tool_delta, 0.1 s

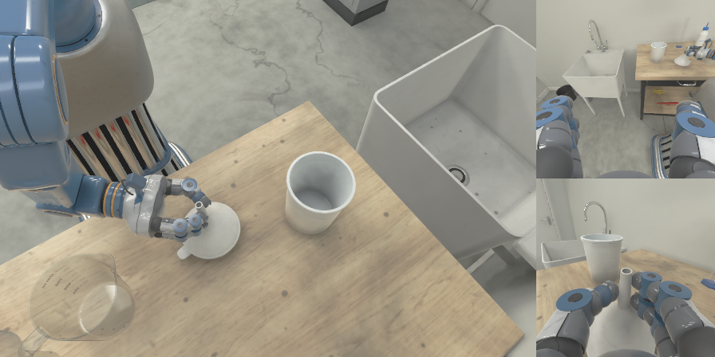R -91 582 242, 99 10 -9, -9 0 -100, 12, tips 0 -19 115, 15 15 118, -15 16 118. L -173 341 998, 64 41 -65, -73 6 -68, 115, tips 0 72 116, 15 -71 117, -15 -71 117. Camera 695, 5 88 47, 100 -5 0

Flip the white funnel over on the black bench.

R504506502497495504488t500506497i500494497m500494497 L500500500
